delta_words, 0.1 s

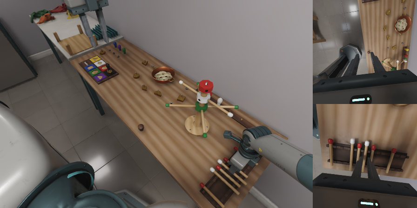R 305 744 280, 0 100 0, 76 0 65, 18. L -241 305 628, 0 100 0, 76 0 65, 44. Base. Camera 803, -4 74 67, 100 5 0

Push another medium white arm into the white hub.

R down 20 L right 0 tipaway 0
